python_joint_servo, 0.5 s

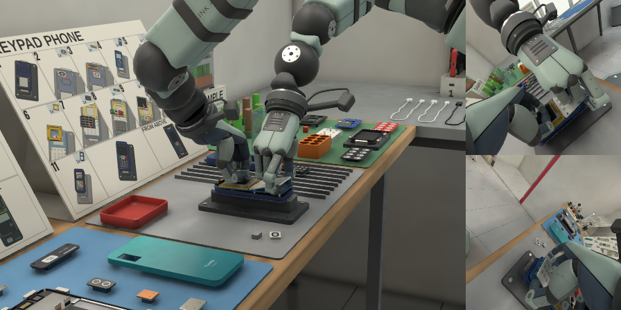R joints 105 19 66 106 30 -9 -89, 409 62 36, 0 1 -100, -1 100 1, 26, tips 14 14 91, 14 67 92, 5 37 54, -8 36 48. L joints 117 -3 -5 79 -59 -37 -48, 474 62 39, -27 0 -96, 1 100 0, 0, tips 14 -33 89, 16 -42 91, 5 -37 55, -9 -35 49. Torso joints 618. Base. Camera 62 909 354, 43 -86 -28, -90 -44 -2
right.servo_j([1.825, 0.325, 1.152, 1.844, 0.523, -0.159, -1.551])
right.gripper.move(0.026)
right.move_thumb(0.014, 0.014, 0.091)
right.move_index(0.014, 0.067, 0.092)
right.move_middle(0.005, 0.037, 0.054)
right.move_ring(-0.008, 0.036, 0.048)
left.servo_j([2.047, -0.047, -0.093, 1.372, -1.024, -0.651, -0.835])
left.gripper.move(0.000)
left.move_thumb(0.014, -0.033, 0.089)
left.move_index(0.016, -0.042, 0.091)
left.move_middle(0.005, -0.037, 0.055)
left.move_ring(-0.009, -0.035, 0.049)
torso.move(0.618)
base.move(0.000, 0.000, 0.000)

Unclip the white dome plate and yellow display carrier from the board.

right.servo_j([1.817, 0.324, 1.146, 1.843, 0.516, -0.152, -1.557])
right.move_thumb(0.014, 0.013, 0.091)
right.move_middle(0.005, 0.037, 0.053)
right.move_ring(-0.008, 0.036, 0.047)
left.servo_j([2.057, -0.045, -0.091, 1.377, -1.026, -0.657, -0.829])
left.move_thumb(0.015, -0.038, 0.088)
left.move_index(0.017, -0.037, 0.089)
left.move_middle(0.005, -0.038, 0.053)
left.move_ring(-0.008, -0.036, 0.047)
